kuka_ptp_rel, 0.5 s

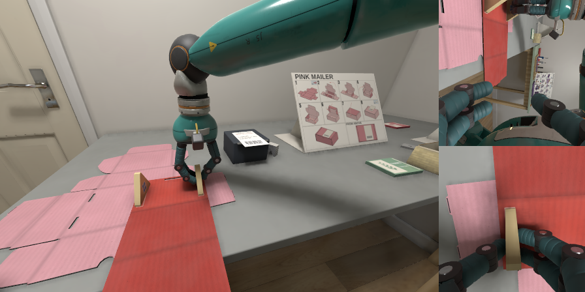R joints 97 15 -83 67 -93 77 143, 479 89 840, 1 1 -100, -34 94 1, 7, tips 0 -12 145, 12 12 146, -12 12 147. L joints -29 52 25 120 -49 69 -86, 245 301 919, 31 -90 -31, 10 -29 95, 40, tips 0 29 145, 12 -28 147, -12 -29 146. Torso joints 467. Base. Head 6 25. Camera 199 10 1048, 90 9 -42, 10 -99 0

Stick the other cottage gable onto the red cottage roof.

R: PTP_REL {A1 -0.31, A2 -0.13, A3 -0.21, A4 -0.18, A5 -0.25, A6 -0.32, A7 -0.06}
R: GRIP(5.3)
R: SET_thumb({thumb_x 0.0, thumb_y -15.9, thumb_z 6.6})
R: SET_index({index_x 0.0, index_y 12.7, index_z 4.6})
R: SET_middle({middle_x 0.0, middle_y 12.7, middle_z 4.6})
L: PTP_REL {A1 0.05, A2 0.03, A3 0.04, A4 0.00, A5 0.04, A6 -0.01, A7 0.03}
L: GRIP(40.5)
